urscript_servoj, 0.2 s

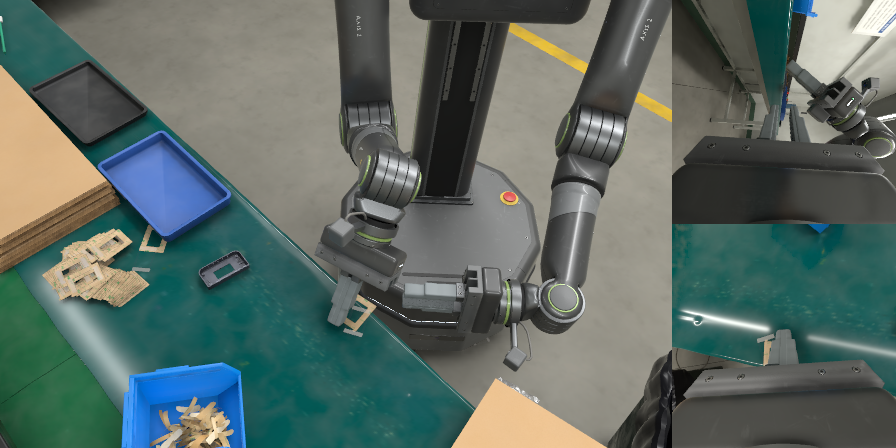R joints 24 -4 101 -23 -93 28, 599 -239 16, 51 -29 -81, -49 -87 0, 0. L joints 35 -11 44 86 -77 -12, 555 -134 2, -4 -100 0, 0 0 100, 16. Torso joints 606. Camera 1075 -225 814, -62 -2 -78, -5 100 1
servoj([0.4110, -0.0650, 1.7625, -0.3962, -1.6151, 0.4948]) # right
rq_move(255) # right
servoj([0.6173, -0.1873, 0.7699, 1.5054, -1.3396, -0.2109]) # left
rq_move(218) # left
set_torso([0.606])

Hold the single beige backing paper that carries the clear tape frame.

servoj([0.4020, -0.0752, 1.7719, -0.4036, -1.6196, 0.4893]) # right
servoj([0.6184, -0.1872, 0.7688, 1.5055, -1.3392, -0.2111]) # left
